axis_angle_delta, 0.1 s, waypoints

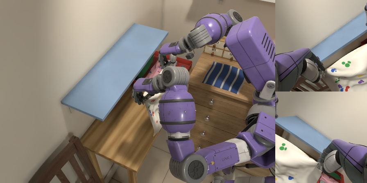R 519 44 415, 11 1 -99, 99 2 11, 0, tips 16 44 122, 20 56 126, 4 53 124, -12 49 121. L 516 254 415, 11 0 -99, -99 -2 -11, 0, tips 17 -44 122, 22 -58 125, 4 -53 124, -12 -51 122. Base. Camera 193 827 1168, 35 -58 -73, -88 -48 -4

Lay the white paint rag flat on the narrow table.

right position: 0.4 0.1 -0.2; rotation: -0.18 0.98 -0.03 0.3; thumb: 0.2 1.6 -0.7; index: -0.1 -1.4 -0.5; middle: 0.0 -0.4 -0.2; ring: 0.0 0.1 0.0
left position: 0.3 0.1 -0.2; rotation: -0.16 0.98 -0.06 0.3; thumb: 0.1 -1.4 -0.6; index: -0.2 1.3 -0.5; middle: 0.1 0.3 -0.1; ring: 0.0 0.0 0.0
base: 0.3 0.0 0.0
